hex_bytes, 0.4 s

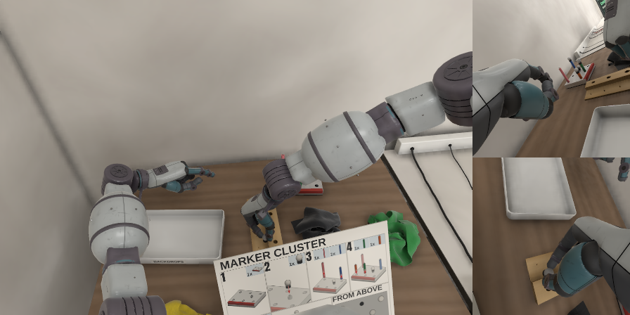R 31 864 611, 24 95 -20, -72 31 62, 2, tips 21 42 153, 24 76 155, 9 55 79. L -199 812 770, 42 87 26, -74 49 -46, 0, tips 44 -96 117, 40 -136 150, 8 -50 80. Base. Camera 931, -4 66 75, 100 6 0

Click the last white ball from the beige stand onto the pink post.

60385E6908168077FBFFF800800800800800800800800800800800800800800800FFF800800800800800800800800800800800800
